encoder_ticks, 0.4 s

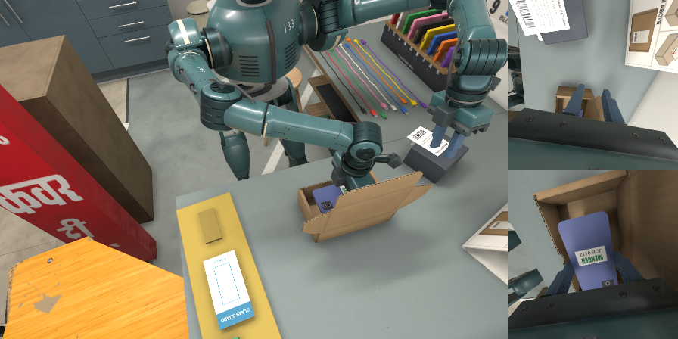R joints 100 -2 -106 59 -73 81 -27, 525 43 95, -1 0 -100, 100 -7 -1, 72. L joints 121 43 -116 86 -75 77 -57, 555 260 208, 22 -2 -98, 97 -8 22, 33. Torso joints 323. Base. Camera 801 -260 724, -57 15 -81, 34 94 -7
3182,2027,839,2722,1223,2974,1736,72,3426,2542,725,3023,1200,2928,1401,33,323,0,0,2048

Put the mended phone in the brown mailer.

3096,1996,801,2670,1179,2908,1723,68,3427,2542,725,3024,1200,2928,1402,33,323,0,0,2048
